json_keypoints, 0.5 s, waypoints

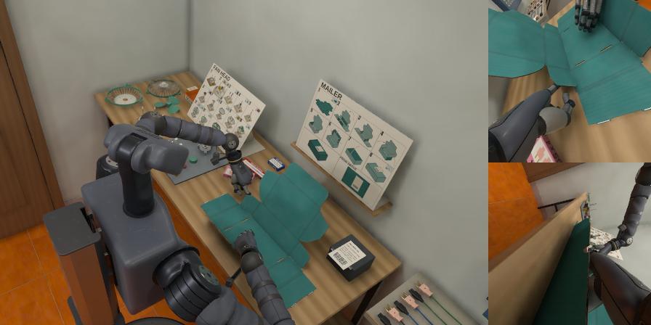R 437 -10 17, 64 10 -76, -5 99 9, 43, tips 12 19 124, 21 76 125, 4 76 125, -12 77 122, -28 79 109. L 565 268 14, -4 17 -98, -24 96 17, 0, tips 39 -83 86, 27 -143 97, 5 -40 64, -10 -38 58, -22 -37 55. Base. Camera -190 -647 1211, 49 57 -66, 81 -58 9
{"right": {"points": [360.5, -22.4, 108.3, 438.5, -41.5, 13.8, 435.7, 21.0, 19.7], "thumb": [11.9, 18.5, 123.9], "index": [20.5, 76.2, 125.0], "middle": [3.8, 76.5, 125.2], "ring": [-12.5, 76.7, 121.8], "little": [-27.9, 78.7, 109.4]}, "left": {"points": [569.2, 248.0, 131.8, 562.3, 277.9, 15.4, 567.1, 258.8, 11.9], "thumb": [38.6, -83.2, 86.1], "index": [26.8, -143.5, 97.3], "middle": [5.3, -39.9, 63.6], "ring": [-9.8, -37.6, 58.5], "little": [-22.3, -37.4, 54.6]}, "base": [0.0, 0.0, 0.000]}

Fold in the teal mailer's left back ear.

{"right": {"points": [366.3, -25.9, 90.5, 441.3, -46.0, -6.6, 438.5, 18.2, -0.6], "thumb": [29.0, 16.3, 124.8], "index": [23.5, 75.0, 125.2], "middle": [3.7, 76.4, 125.3], "ring": [-12.5, 76.2, 121.7], "little": [-27.9, 78.2, 109.4]}, "left": {"points": [572.6, 248.4, 128.5, 565.4, 278.4, 12.1, 570.2, 259.3, 8.6], "thumb": [38.2, -83.4, 86.1], "index": [27.1, -148.2, 89.8], "middle": [5.3, -40.0, 63.6], "ring": [-10.3, -37.8, 58.5], "little": [-22.2, -37.5, 54.6]}}
